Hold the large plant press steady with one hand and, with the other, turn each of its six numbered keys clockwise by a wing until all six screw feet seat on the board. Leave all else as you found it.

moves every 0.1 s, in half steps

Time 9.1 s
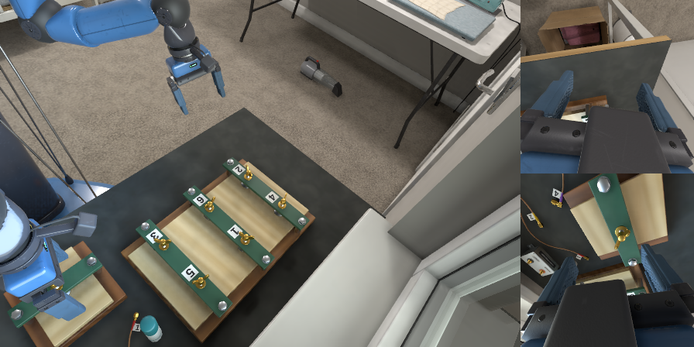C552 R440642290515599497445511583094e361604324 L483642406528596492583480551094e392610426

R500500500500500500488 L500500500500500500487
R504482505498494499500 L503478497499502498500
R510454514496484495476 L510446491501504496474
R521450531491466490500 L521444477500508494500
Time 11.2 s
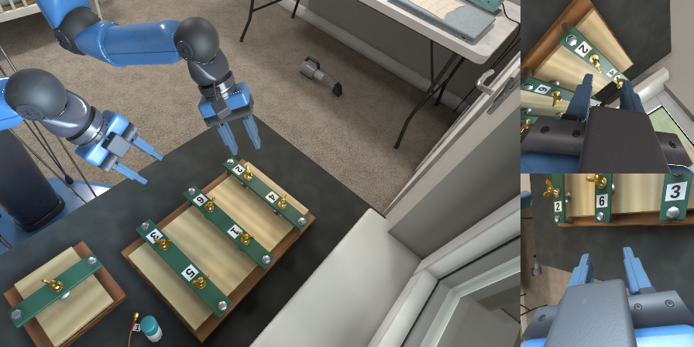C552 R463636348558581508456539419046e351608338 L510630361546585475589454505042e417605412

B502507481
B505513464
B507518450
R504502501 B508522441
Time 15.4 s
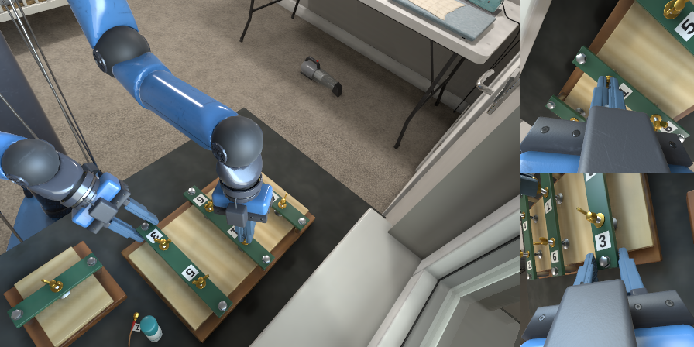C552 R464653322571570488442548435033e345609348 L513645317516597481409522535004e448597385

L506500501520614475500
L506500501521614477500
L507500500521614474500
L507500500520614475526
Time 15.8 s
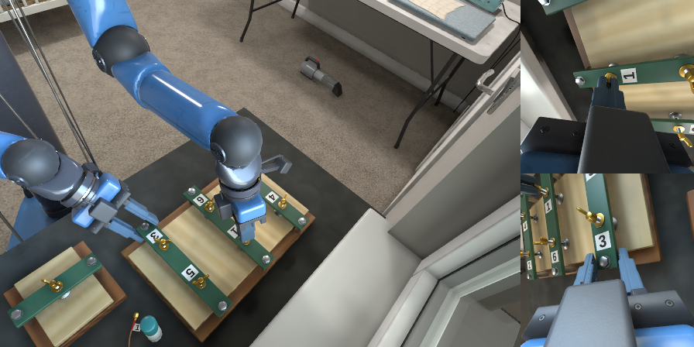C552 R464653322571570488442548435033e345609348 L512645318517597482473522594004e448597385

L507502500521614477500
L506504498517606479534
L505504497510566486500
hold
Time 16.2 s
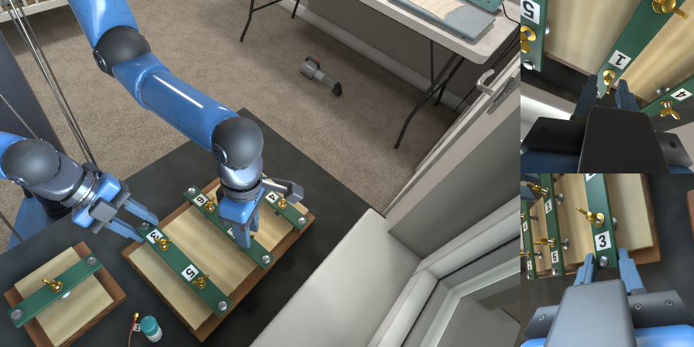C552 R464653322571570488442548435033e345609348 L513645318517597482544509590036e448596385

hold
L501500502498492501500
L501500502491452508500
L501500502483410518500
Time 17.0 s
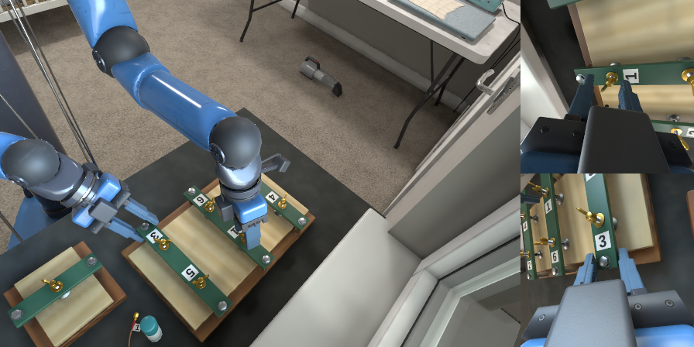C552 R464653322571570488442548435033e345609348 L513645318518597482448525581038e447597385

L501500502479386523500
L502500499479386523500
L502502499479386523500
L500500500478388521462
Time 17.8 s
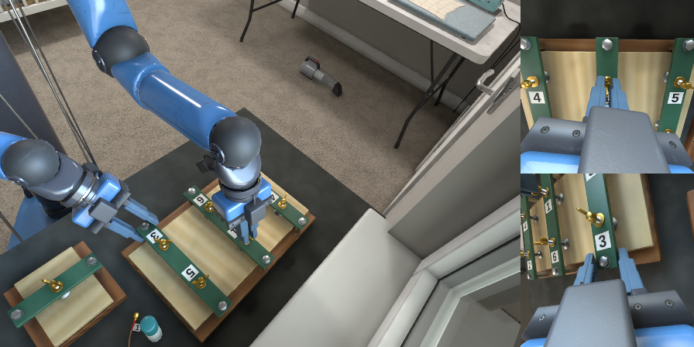C552 R464653322571570488442548435033e345609348 L513645318518597482427501432003e447597385

L503500501496480505500
L503500501507542493500
L503500501515582486500
L503500501518600481500
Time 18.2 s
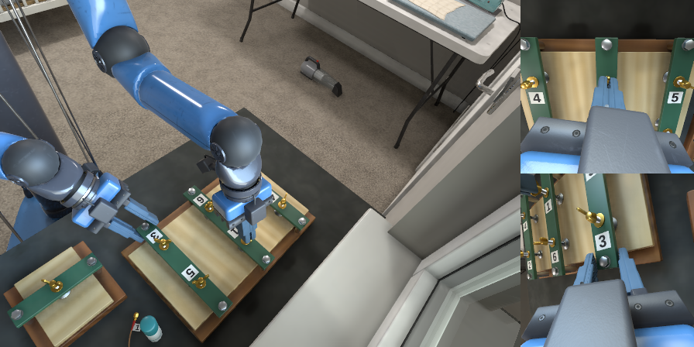C552 R464653322571570488442548435033e345609348 L513645318517597481416504446003e447597385

L503500501521608477500
L503500501521610477500
L503500501521610477500
L504500502521610477500
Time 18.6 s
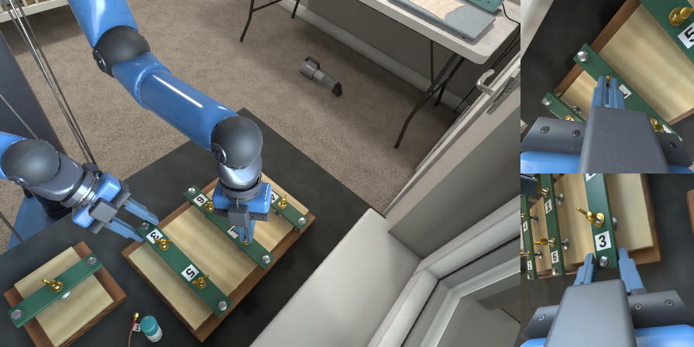C552 R464653322571570488442548435033e345609348 L513645317517597481406521526004e447597385

L506500501521610477500
L506500501521608477500
L506500501520608475500
L507500500518608476500
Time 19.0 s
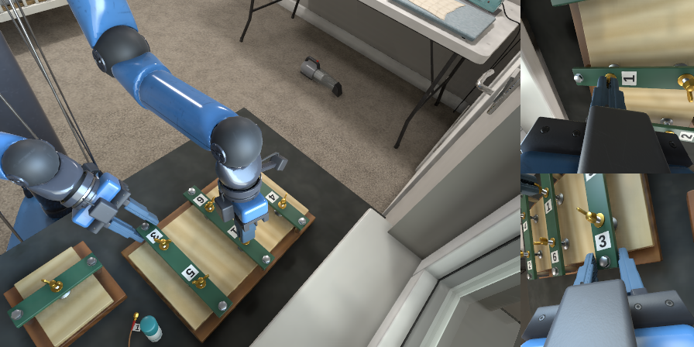C552 R464653322571570488442548435033e345609348 L512645318517597482460523589004e448597385

L506502498517598479500
L506502498514586481500
L506504498512570485500
L506504498507554488500
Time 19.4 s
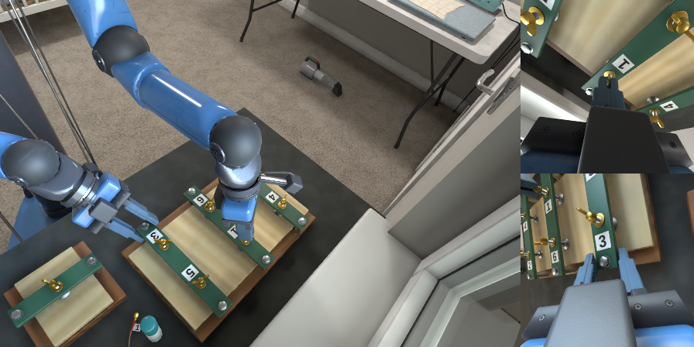C552 R464653322571570488442548435033e345609348 L513645318517597482525513596003e448597385

L506504498503530493500
hold
hold
R503500501500500500500 L503502501500500500500
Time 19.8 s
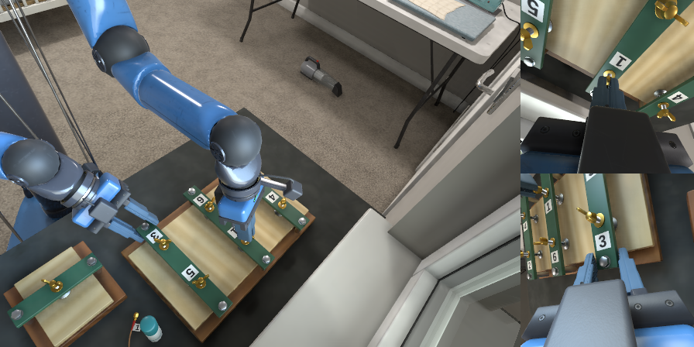C552 R464653322571570488442548435033e345609348 L513645318517597482537511592005e447597385

hold
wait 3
L503502501500504500510
hold
hold
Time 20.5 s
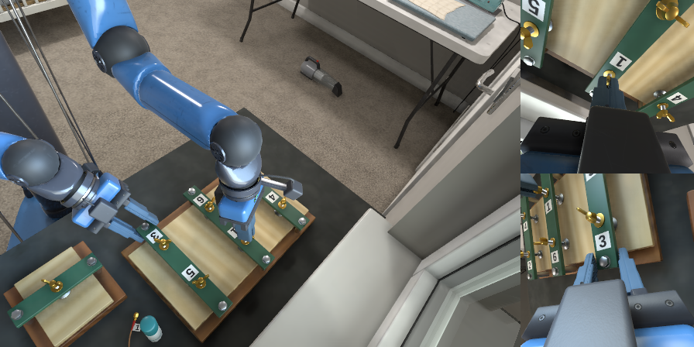C552 R464653322571570488442548435033e345609348 L513645318517597482535511593004e447597385

hold
hold
hold
L500492500498492501510
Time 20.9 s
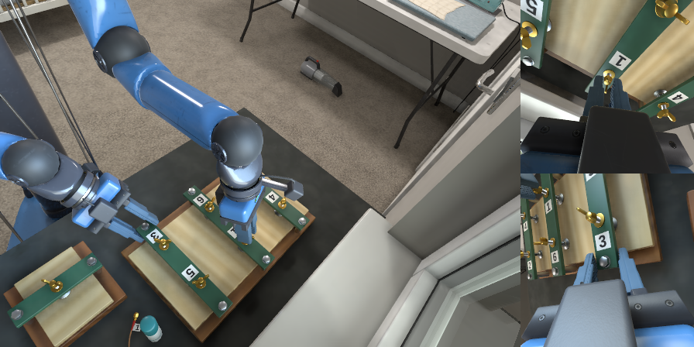C552 R464653322571570488442549435033e345609348 L513645318517597482537511592014e448597385

L499474503494470506500
L500464507490444511500
L502470518485414514500
L502482525483396518500
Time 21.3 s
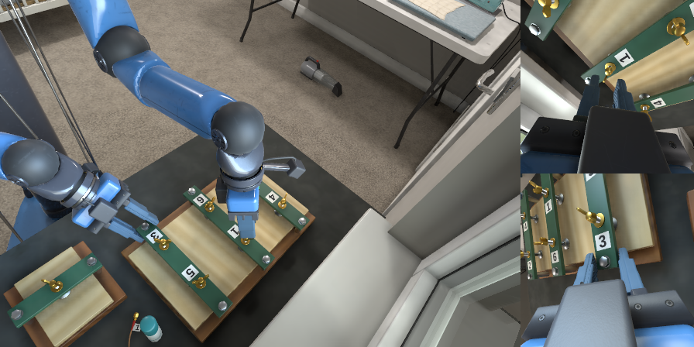C552 R464653322571570488442549435033e345609348 L513639320518597482495519598024e447597386

L501490528480388520500
L503494529480388520500
L502498532482388519500
L501500531482388519500
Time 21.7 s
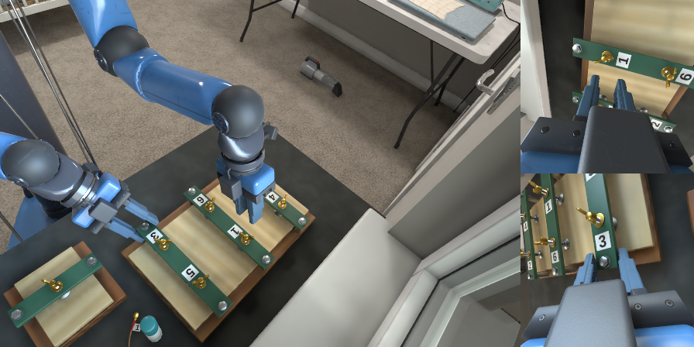C552 R464653322571569489442549435033e345609348 L513637326518597483421525557024e446599390

L501500531480388520500
L504500531479386519500
L502502532479386519500
L501500531479388519500
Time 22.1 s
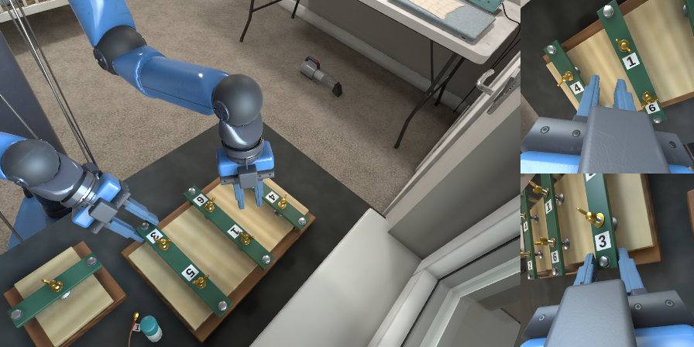C552 R464653322571569489442549435033e345609348 L513637333519597483405514473024e444601393

L501500531479388519500
L503500529479388519500
L503502529479388519500
L502502532479388519500
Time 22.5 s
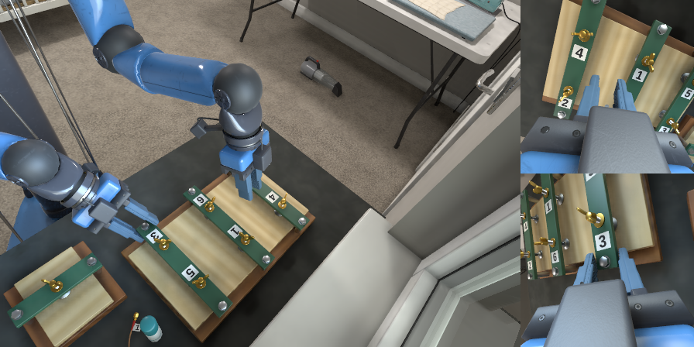C552 R464653322571569489442549435033e345609348 L513637340520597484457494410024e442603397

L502500532478388517500
L501500531478386517500
L501502531478386517500
L504500531478388517500
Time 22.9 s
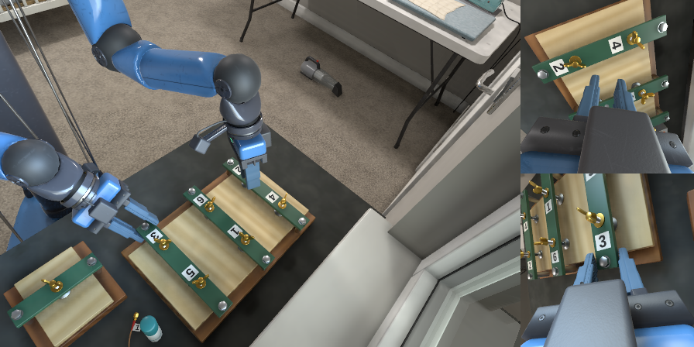C552 R464653322571569489442549435033e345609348 L514637346521597485542477412024e440604400

L503500529478388517500
L501504531478388517500
L501508531477388515500
L501510528477390515500
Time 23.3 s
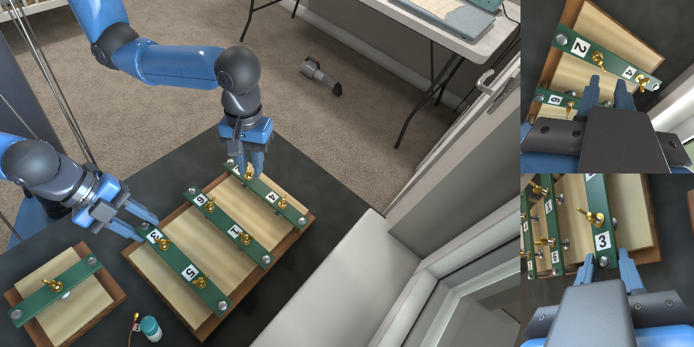C552 R464653322571569489442549435033e345609348 L514638353521597486595476478024e438606403

L502516525478400514500
L502522521483416511500
L500532512488442508500
L501532504493466504500
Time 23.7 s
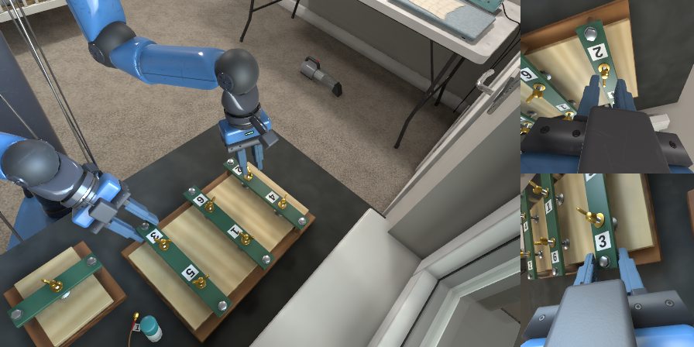C552 R464653322571569489442549435033e345609348 L514643357522597486590486541024e436607406

L501518502497486502500
hold
hold
L500498500506526494476
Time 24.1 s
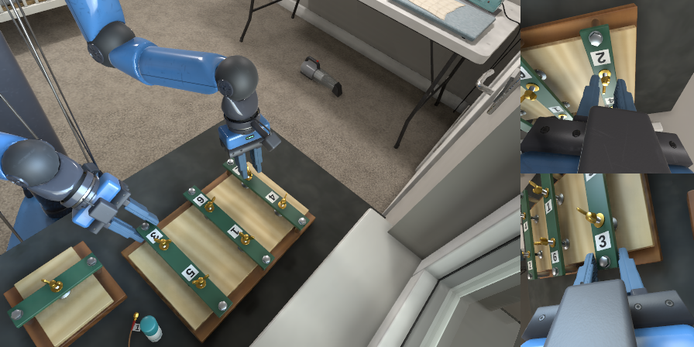C552 R464653322571569489442549435033e345609348 L514645357521597486587487547024e435607406

L497496499512556490500
L497498499520584487500
L500500500525604486500
L501500502526612485500
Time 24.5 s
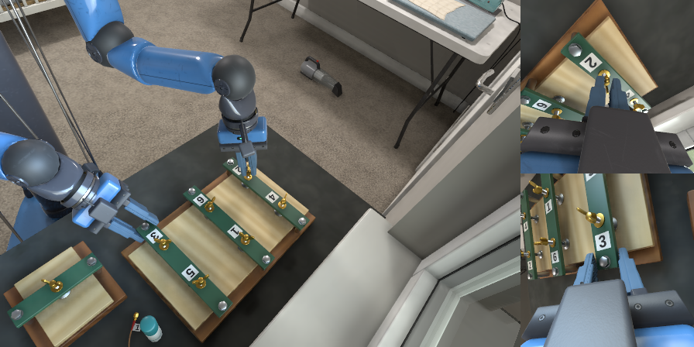C552 R464653322571569488442549435033e345609348 L513645357522597486596476488005e435607406

L503500501523608485500
L503500501518582488500
L503500501513554491500
L503500501509540492500
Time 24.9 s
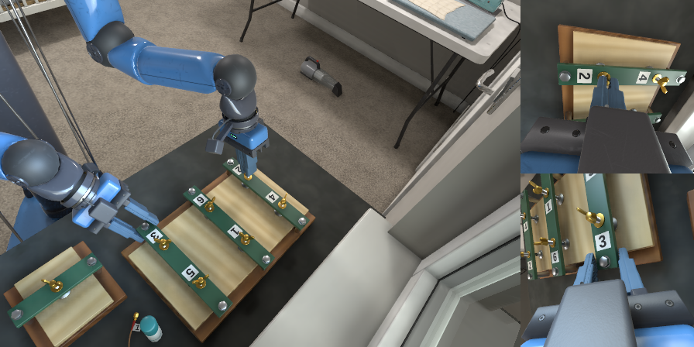C552 R464653322571569488442549435033e345609348 L513645357521597486570475434004e435607406

L503500501507536493500
L503500501507536493500
R500500500500500500500 L500500500497486502500
hold
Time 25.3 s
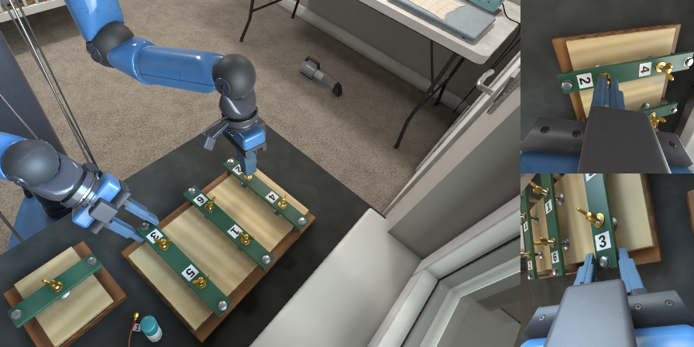C552 R464653322571569488442549435033e345609348 L513645357522597486557476422004e435607406

hold
hold
hold
L503502501507530496500
L504504502513564491500
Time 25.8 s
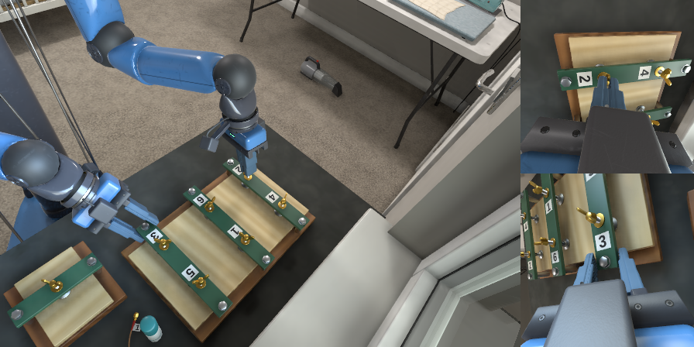C552 R464653322571569489442549435033e345609348 L513645357522597487559476423004e435607406

L506504501519590485500
L504504499522604483500
L504506499525610484500
L504506499525612484500
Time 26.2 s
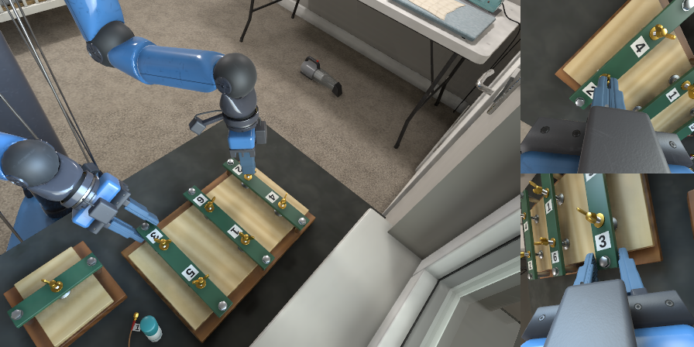C552 R464653322571569489442549435033e345609348 L513644358521597486483490402003e435607406

L504506499524612482500
L504506499524612482527
L504506499524612482500
L504506499523604485535
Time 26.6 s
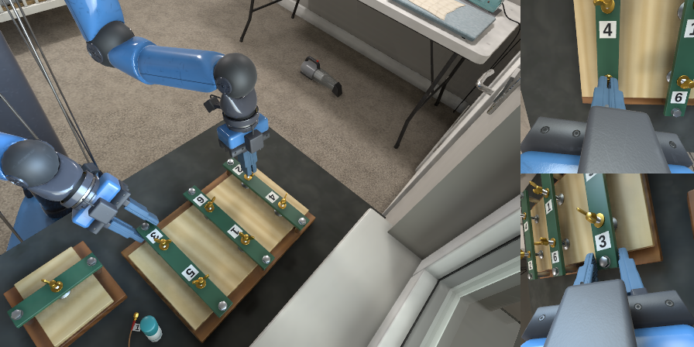C552 R464653322571569489442549435033e345609348 L513644358521597486415511448003e435607407

L503506498515564490500
L502502499506522494500
L498498501501504497500
L498498501498492501500
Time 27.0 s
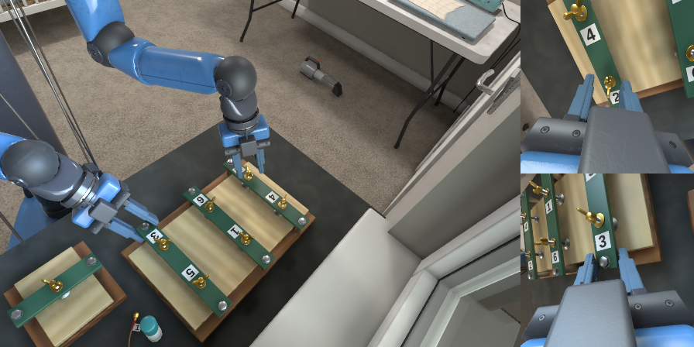C552 R464653322571569489442549435033e345609348 L514645357522596486405518476038e435607407

L500500500488452508500
L500500500480410513500
L500500500475390516500
L500500500475386516500
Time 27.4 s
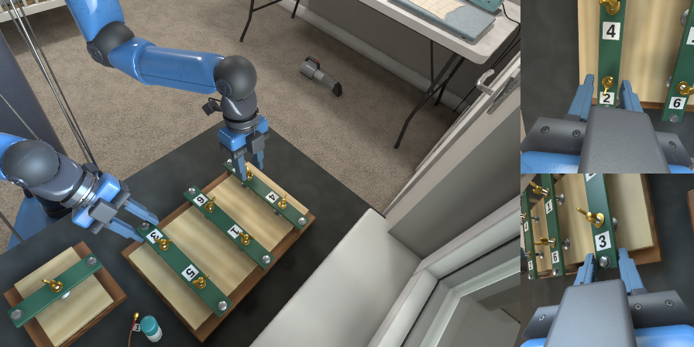C552 R464653322571569489442549435033e345609348 L514645357522597486432505426038e435607407

L500500500475386516500
L500498500475386516500
L500498500474386515500
L500500500474386515500
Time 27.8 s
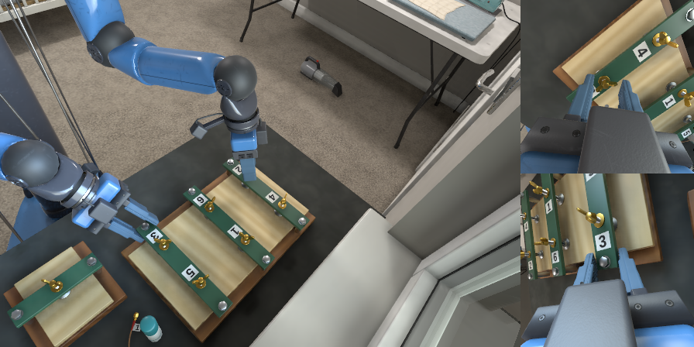C552 R464653322571569489442549435033e345609348 L514645357522597487513483402038e435607406

L500500500473386518500
L500500500473388518462
L500500500474388515500
L500500500475388516500
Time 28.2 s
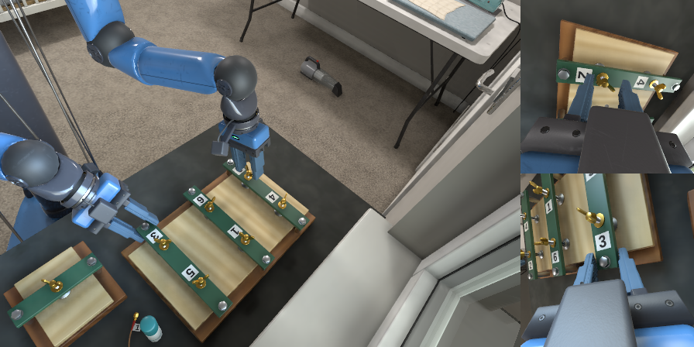C552 R464653322571569489442549435033e345609348 L514645357522597486583474451034e435607407

L500498500477400515500
L502498499482424509500
R500500500 L504498499496480501500
L502502499508540495500
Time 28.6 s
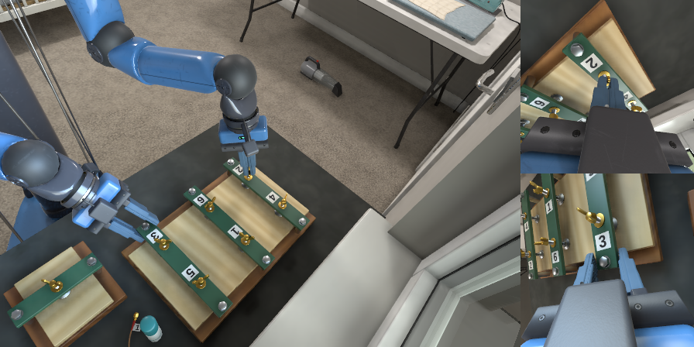C552 R464653322571569489442549435033e345609348 L514645358522597486598478501004e435607407

L502502499518582488500
L502502499523602485500
L500502500524608482500
L500502500524610482500
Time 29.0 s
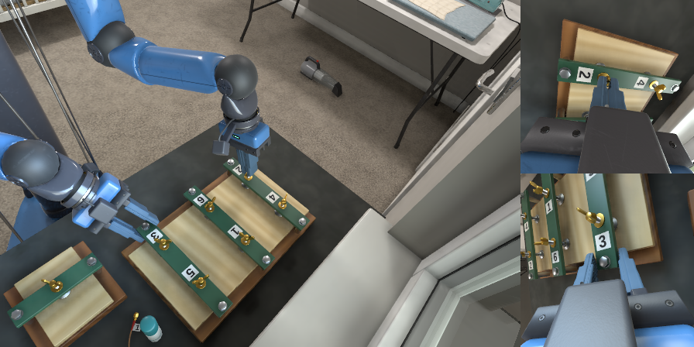C552 R464653322571569489442549435033e345609348 L514645358522597486572474435005e435607407

L500502500525610484500
L500504500526608485500
L500506500525608484500
L500506500525610484500
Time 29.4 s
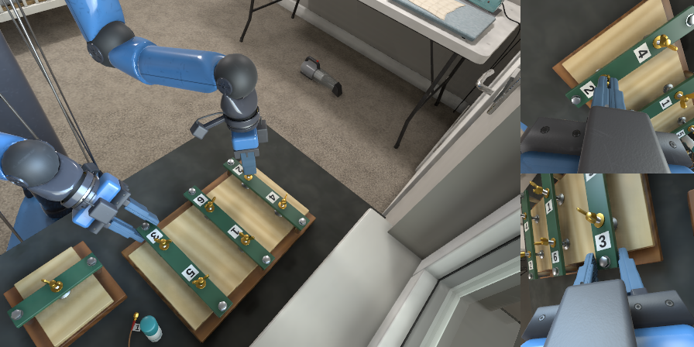C552 R464653322571569489442549435033e345609348 L514644358522597486507484401003e435607406

L500506500525610484500
L500508500523608485500
L500508500522598486500
L501506502520584487500
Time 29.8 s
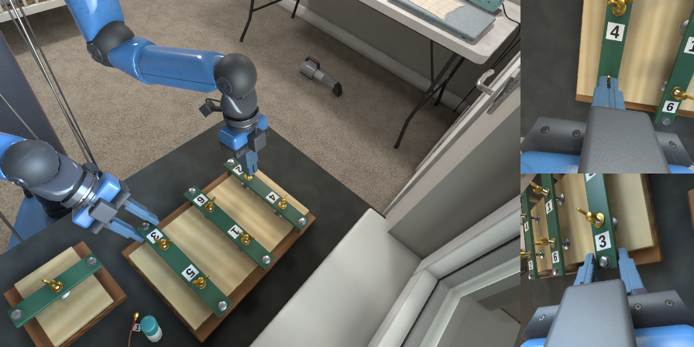C552 R464653322571569489442549435033e345609348 L514644357522596485426507433003e435607407

L501506502518568491500
L501506502514552493500
L501506502508530495500
hold
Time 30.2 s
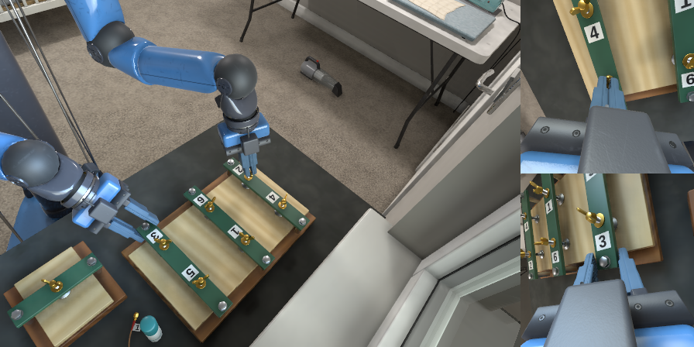C552 R464653322571569489442549435033e345609348 L514645357522597486407516466005e435607406

R500500500500500500500 L500500500498496501500
hold
hold
hold
hold
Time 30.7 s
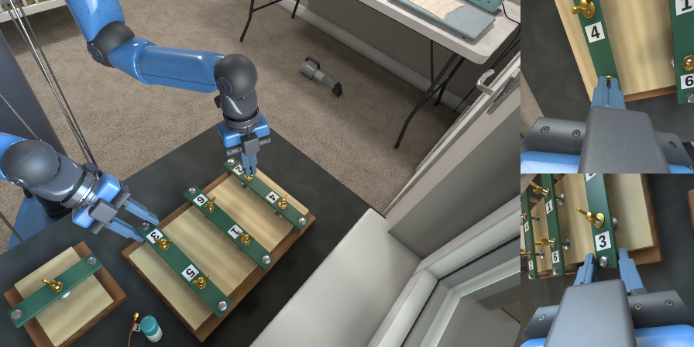C552 R464653322571569489442549435033e345609348 L514645357521597485408515463004e435607407

L501500502502502499510
hold
hold
hold
L500500500
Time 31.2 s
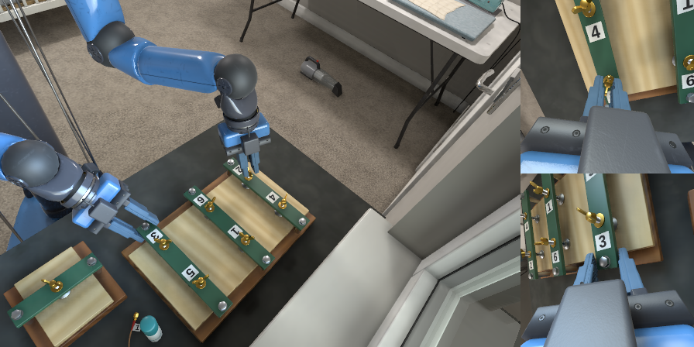C552 R464653322571569489442549435033e345609348 L514645358522597486408515464014e435607407

L499500498500502500500
L498490497498498501510
L496470493499492503500
L480460477499478506500
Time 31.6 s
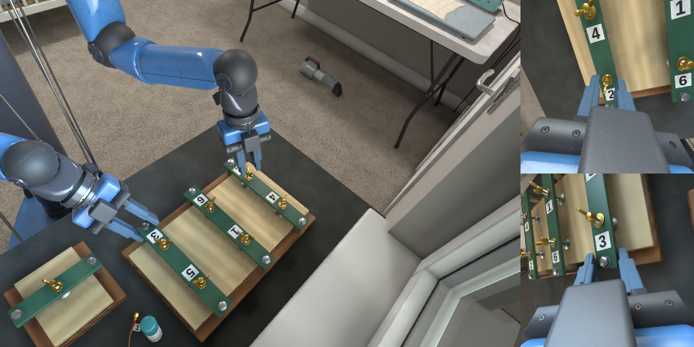C552 R464653322572569489442550435033e345609348 L513640356521597486410514459024e436607406

L452468448496458512500
L432482425498446518500
L426492417499442520500
L424498416499442517500
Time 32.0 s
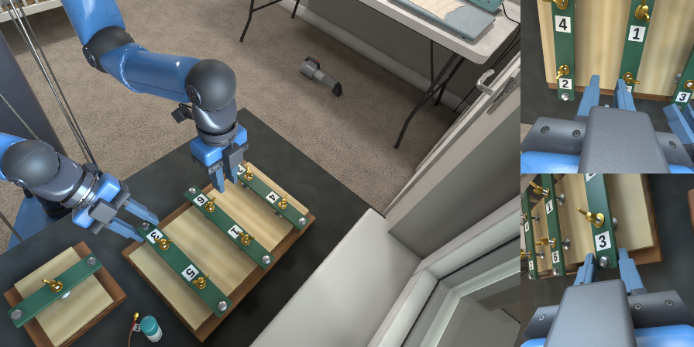C552 R464653322572569489442550435033e345609348 L498637340513599492432503426024e436605399

L423502419501442516500
L425502418501442516500
L426502417503442515500
L428506423504444514500
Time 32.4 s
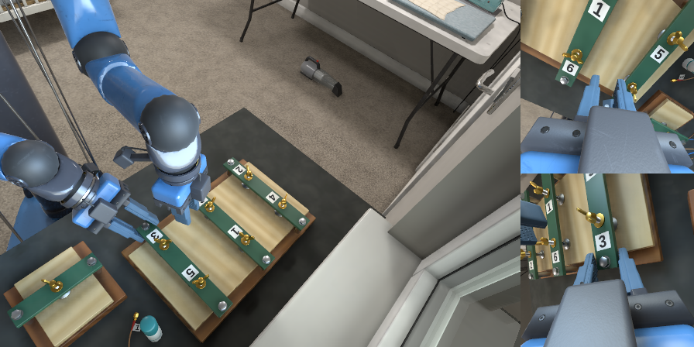C552 R464653322572569489442550435033e345609348 L482638322505600498470500405024e436602388

L436518432503448512500
L453528450503460508500
L476534475501478504500
L496530493499490503500
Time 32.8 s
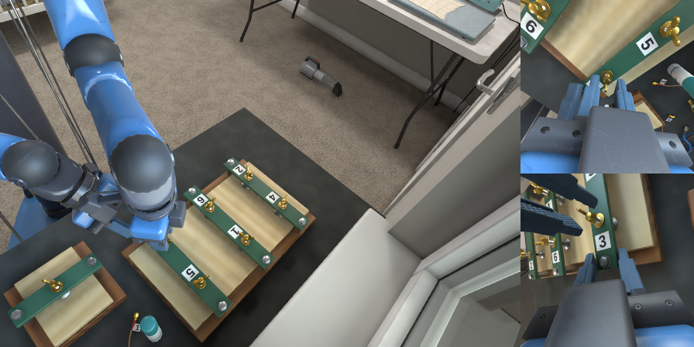C552 R464653322572569489442550435033e345609348 L473644313500600501494501400024e435599381

L501516502
hold
hold
hold
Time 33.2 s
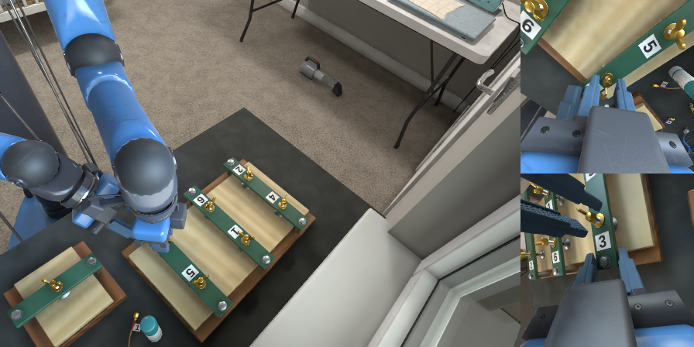C552 R464653322572569489442550435033e345609348 L473645313500600501495501400024e435599381

L501498497499522498476
L501498497497548499500
L502498499497578499500
L500498500499604498500
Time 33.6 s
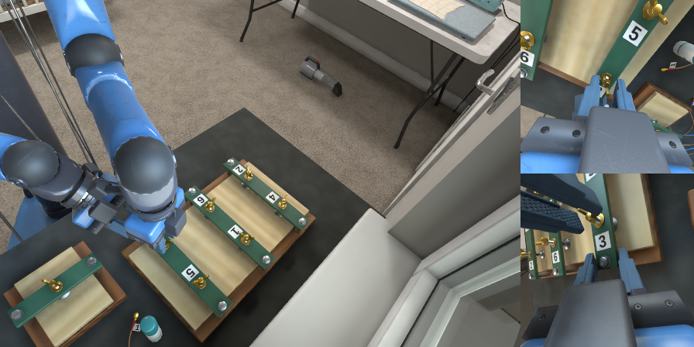C552 R464653322572569489442550435033e345609348 L474645313500600499452499412016e435599382

L500500500502616499500
L497500499502618499500
L500500500500618500500
L500500500500618500500
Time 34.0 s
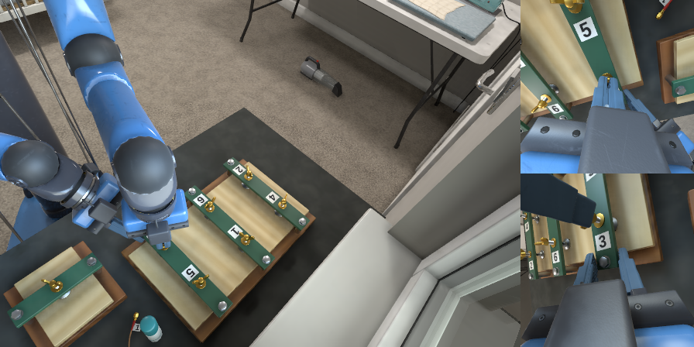C552 R464653322572569489442550435033e345609348 L473645313500600499402500483003e435599382

L501500502502618499500
L501500502502618499500
L503500501502618499500
L503500501501618497500
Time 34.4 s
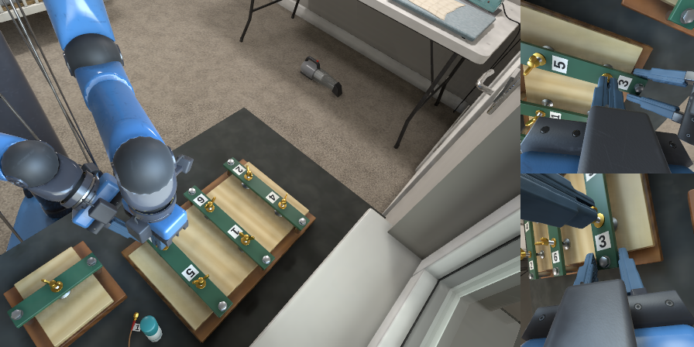C552 R464653322572569489442550435033e345609348 L473645313499600499425500566003e435599382

L503500501501618497500
L504500499501618497527
L504500499501618497500
L504500499499610498535
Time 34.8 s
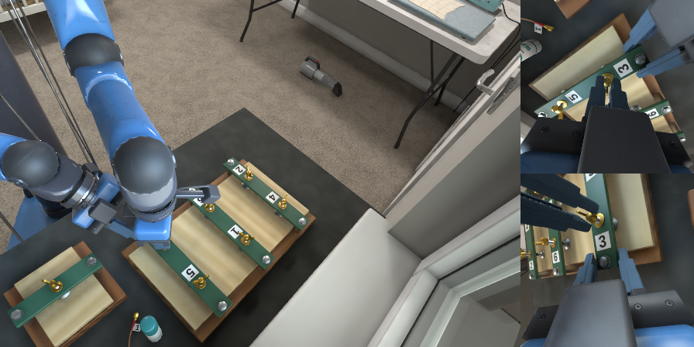C552 R465653322572569489442550435033e345609348 L473645313500600500504500600018e435599382

L502500499499568498500
L500500500
L500500500502504499500
L500500500500492500500
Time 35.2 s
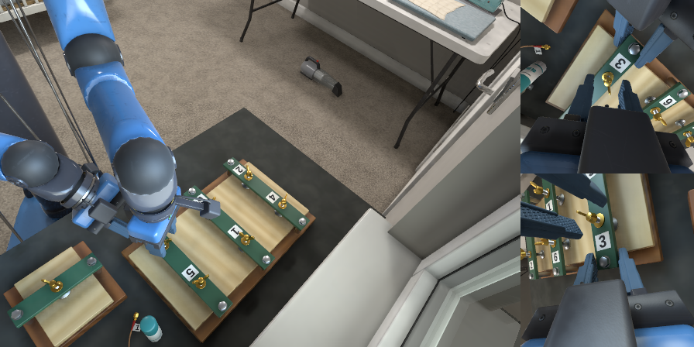C552 R465653322572569489442550435033e345609348 L474645313500600500523500597038e435599382

L500500500500450500500
L500500500500406500500
L500498500500386500500
L500498500500382500500
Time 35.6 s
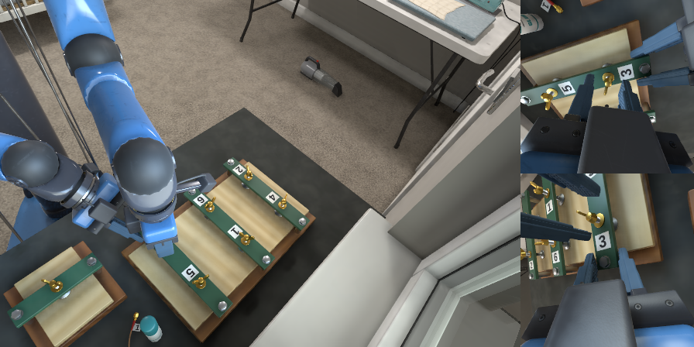C552 R465653322572569489442550435033e345609348 L474645313501600500455501589038e435599382

L500500500498382501500
L500500500498382501500
L499500503500382500500
L498498501500384500500
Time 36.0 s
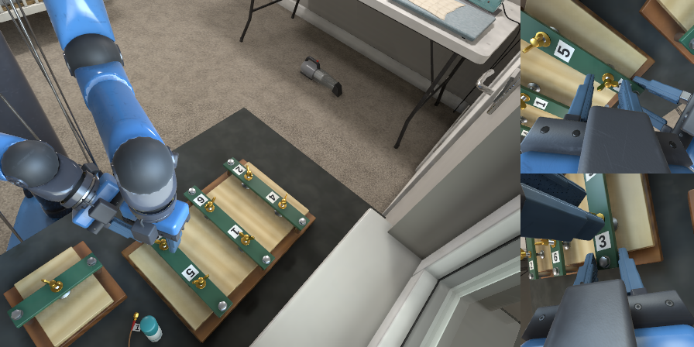C552 R465653322572569489442550435033e345609348 L473645313501600499402501521038e435599382

L500500500498384501500
L500500500499382503462
L500500500501382502500
L500498500500386500500
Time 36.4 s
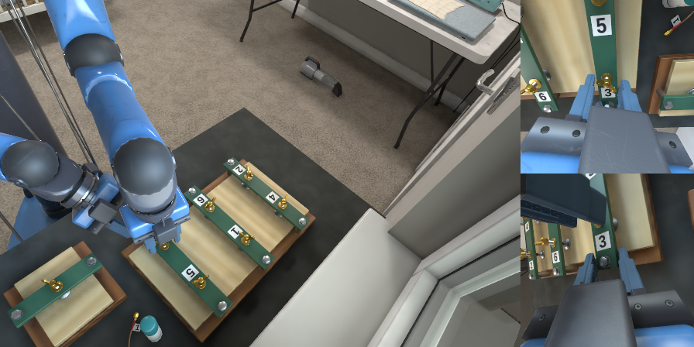C552 R465653322572569489442550435033e345609348 L474645313500600500416500446036e435599382

L500500500500396500500
L500500500498418501500
L498498501498480501500
L497498499500544500500
